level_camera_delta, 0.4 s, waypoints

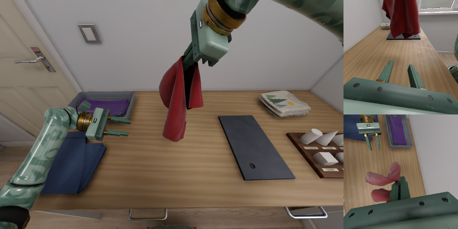R 33 134 319, -39 81 44, -2 -48 88, 2. L -179 374 290, 93 36 9, 0 24 -97, 40. Base. Head 0 46. Camera 516, 0 72 70, 100 0 0

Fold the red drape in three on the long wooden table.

R500460500500500500501 L500460500 B500500500
